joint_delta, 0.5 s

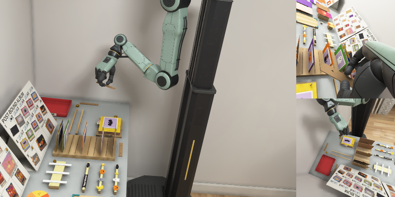R joints 39 -9 124 46 -110 -72, 383 -59 272, 3 9 -100, 61 79 9, 6, tips 22 38 129, 24 72 130, 8 54 76, -13 52 68. Torso joints 822. Base. Camera 326 1595 1071, -10 -88 -46, -99 5 12

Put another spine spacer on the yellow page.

R427486293469550230494t501506498i500495497m500500500r500499500 B500500500
